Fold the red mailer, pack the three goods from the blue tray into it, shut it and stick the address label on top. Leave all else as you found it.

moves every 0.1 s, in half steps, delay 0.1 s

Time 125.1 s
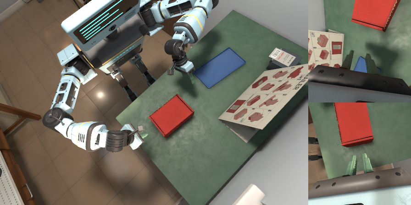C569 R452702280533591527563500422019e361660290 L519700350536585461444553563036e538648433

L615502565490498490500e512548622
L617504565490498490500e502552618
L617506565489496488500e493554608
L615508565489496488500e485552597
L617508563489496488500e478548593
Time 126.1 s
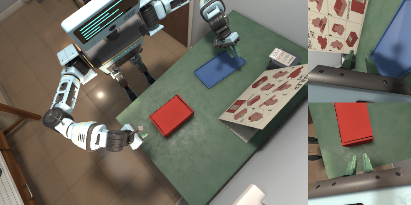C569 R452702280533591526562500422019e361660290 L583705386553566448454575548036e534674487

L619520556489496488500
L617522555490496490500
L617526551488496491500
L618534542487498489500
L610540531489498488500
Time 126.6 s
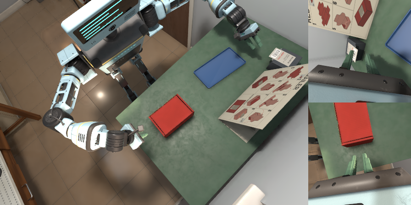C569 R452702280533591526562500422019e361660290 L615711401561555443460584538036e531677491

L579536514
L542524500496498498500e519490469
L516512493
hold
hold
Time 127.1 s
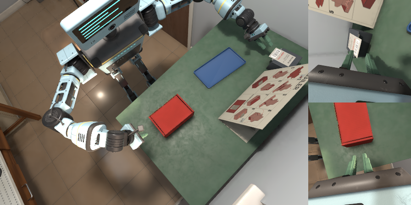C569 R452702280533591526562500422019e361659290 L630718404564550441463587534036e536675483

hold
hold
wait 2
L498500498
hold
hold
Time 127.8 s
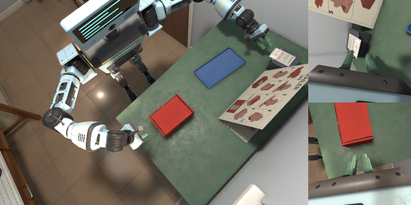C569 R452702280533591527562500422019e361659290 L629718404564550441463587534036e536675483

hold
L525510481
L546520464500498500500
L540516462e525494437
L525506477
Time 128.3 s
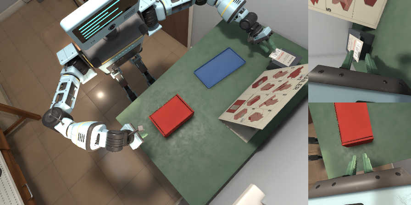C569 R452702280533591526562500422019e361659290 L635721399564550442463586533036e539675475

L514496491
hold
hold
L500502500500500500464
L500500500
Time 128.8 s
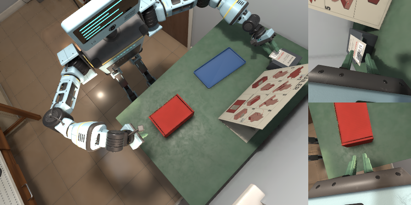C569 R452702280533591526562500422019e361660290 L638721397564550442463587533036e541675470

hold
hold
hold
hold
L498510500
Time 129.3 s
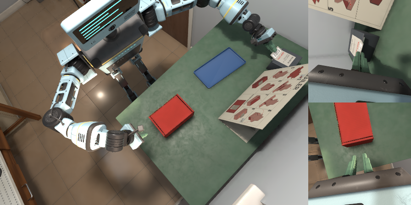C569 R452702280533591526562500422019e361660290 L638720397565549441463587532001e541674470

L496498502504500502500
L492482506
L487462513
L483442517
L479432519
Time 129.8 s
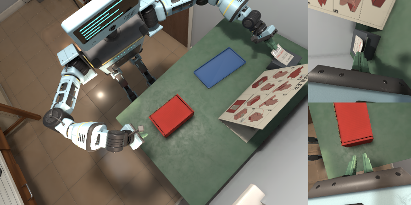C569 R452702280533591527562500422019e361660290 L637715398565550442463587533000e540673473

L477430521
L485454515
hold
hold
hold
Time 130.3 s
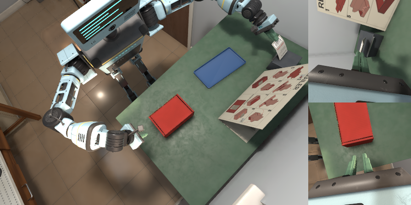C569 R452702280533591527562500422019e361660290 L632702402564550442463587534000e537672481

hold
hold
hold
L500500502
hold
hold
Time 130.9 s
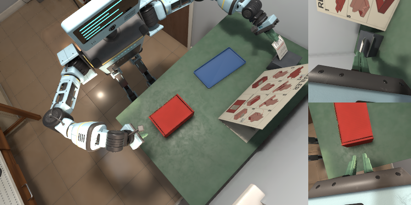C569 R452702280533591527562500422019e361660290 L632702402564550442463587534000e537672481

hold
R532502490 L457492478498502500500
R559502483 L412486456498504498500
R546502490 L395486447498504498500
L395490447498502498500
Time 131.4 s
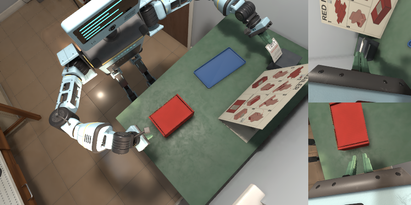C569 R458702278533591527563500422019e369660290 L623700398564549441464587533000e535673485

L395490443498504498500
L395492443498504498500
L399494443498504498500
R502500500 L399494441498504498500
L399496441498504500500
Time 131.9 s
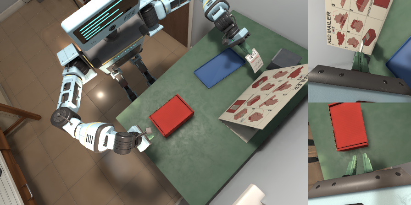C569 R460702278533591526562500422019e370660290 L592697381564546438467589532000e533675488

L399496441498504500500
Re500500502 L399496441498504498500e520476457
L399498439498502498500e522470447
L401498439498504498500e523474435
L401500441498504498500e523476427
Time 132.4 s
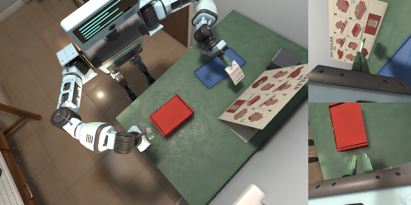C569 R460702278533591526563500422019e371660290 L565696364563544435470590531000e538670477

L401498441e520468411
L401500439498502498500e517468401
L401502437498504498500e511474393
L401500437498504498500e503476384
L401504439498504498500e492478378
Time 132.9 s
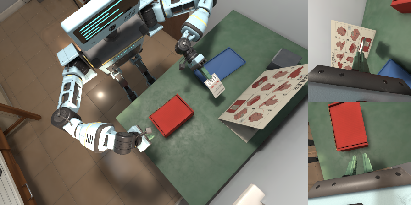C569 R460702278533591526563500422019e371661290 L538696347561541432472591530000e543662452

L401502439498504498500e480480373
L401504439498502498500e472484373
L403504439498502498500e462492376
L403506439498504498500e448486380
L403508439498504498500e441488387
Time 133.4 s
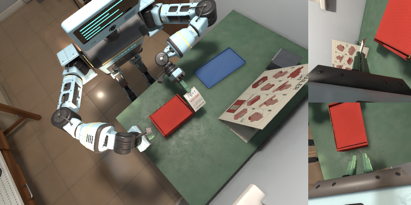C569 R460702278533591526562500422019e371661290 L511697330561538430475593529000e537658418

L401510437498504498500e433498391
L403514439498504498500e427510399
L405522440498504498500e424518408
L415526446496502498500
L448520468498502498500
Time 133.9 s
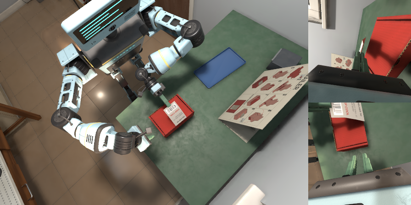C569 R460702278533591526563500422019e371661290 L485701313559535427478594527000e519658389

L484508491
hold
hold
hold
hold
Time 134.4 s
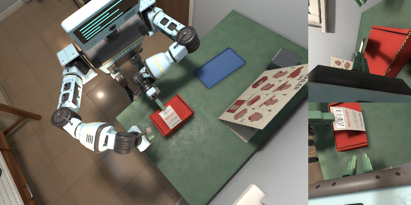C569 R460702278533591526563500422019e371661290 L481703310559534427479594527000e513661383

hold
R500500498
hold
hold
hold
L494504508
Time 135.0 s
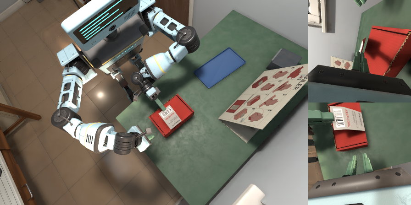C569 R460702277533591526562500422019e371661290 L481703310559534427479594527000e513661383

R504500504 L489510515
R529498525e520492505 L489518515
R556496547e545486510 L490524510
R569498559500502500500e551486514 L492532510
R569506557 L493540512
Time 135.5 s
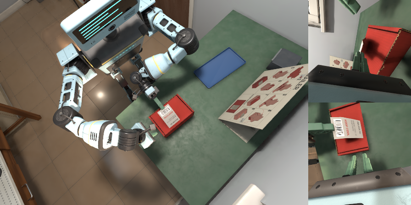C569 R464702281533591526562500422019e375659291 L479705313559534427479594527000e512663382

R565518553 L490542510e492518490
R560534551 L492540508e490518490
R548554542 L496526504
R533568530
R519552515 L500498500
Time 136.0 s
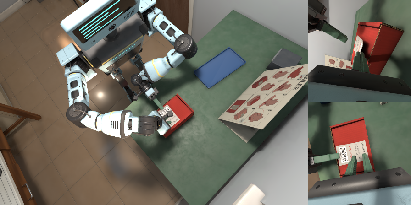C569 R483709297533591526562500421019e389661295 L476716315559534427479594527000e510668380

R506532506
R500520500500502500500
R498516500
R498514500
R500514500
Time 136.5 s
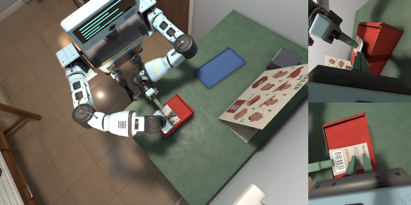C569 R485718299533591526561500421019e391666295 L476716315559534427479594527000e510668380

hold
hold
L500500500500500500512
hold
hold
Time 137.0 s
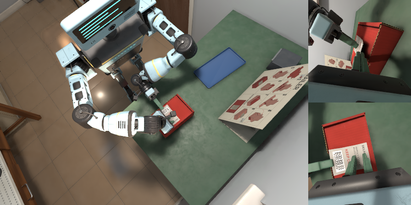C569 R485718299534591526561500421019e391666295 L476716315559534427478594527000e510668380

hold
L491498512
L475492531
R498504500 L496482546510500508540
R498488502 L545466558527500521540
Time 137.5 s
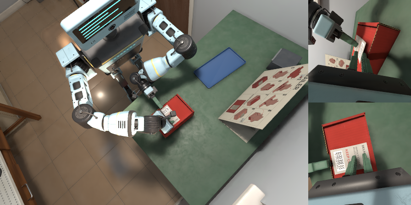C569 R485718299534591525561499421019e391666295 L475716317559534427479594527012e509669379

R492474510 L585458564539500530540e605454607
R481466527 L599456563544500534527
R468480542e466476492 L601458555544500536500e554478578
R462496546e461480490 L604462549542498536500e564478629
R470516537 L612470543542502538500
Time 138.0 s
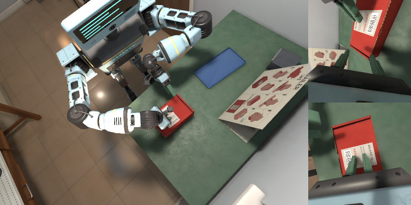C569 R481713304534591525561499421019e386661294 L493704335546570445457571555060e532660406

R485524523 L614470541542500536500
R494520508 L586474532533500526500
R498522502 L539488514
R498520500 L506498502504500502500
R498518500 L498502500
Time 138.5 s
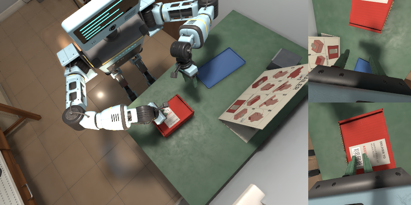C569 R477718310533591526561500421019e382663292 L517698345523593470442538572060e540658427

R500514500
hold
hold
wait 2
L502502498
L504502498
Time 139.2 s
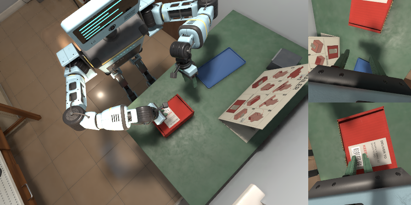C569 R477719310534591525561499421019e382664292 L516698345523593471442537572060e540658427

hold
hold
hold
R500492500
R498468500502500502540e500480504
R486432503500500500540e482462503
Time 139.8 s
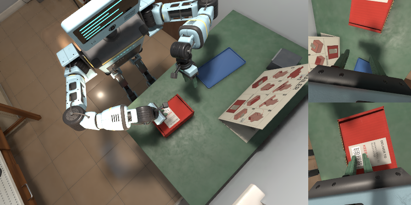C569 R477718309533591526561500421020e382663292 L517698344523593471442537572060e540658427

R466412506500498500533e464452502
R440414509
R426430511500500500500
R448462508
hold
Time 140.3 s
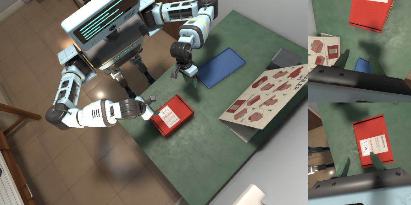C569 R463698312534591525561499421060e370653292 L517698344523593471442537572060e540658427

hold
hold
R500500500
hold
hold
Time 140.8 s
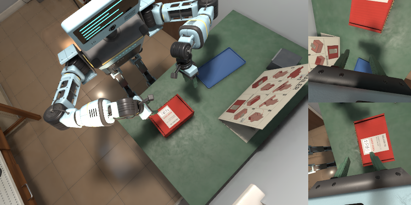C569 R463697312533591526561500421060e368652292 L517698344523593471442537572060e540658427

R500500502
hold
hold
hold
hold
hold
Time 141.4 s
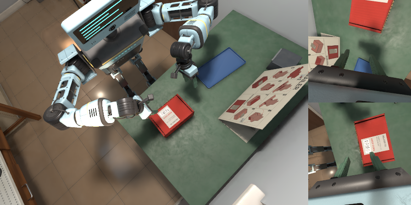C569 R463697312533591526561500421060e368652292 L517698344523593471442537572060e540658427

hold
hold
hold
hold
hold
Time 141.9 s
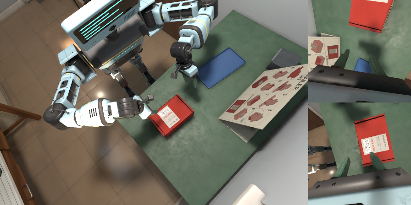C569 R463697312533591526561500421060e368652292 L517698344523593471442537572060e540658427

done
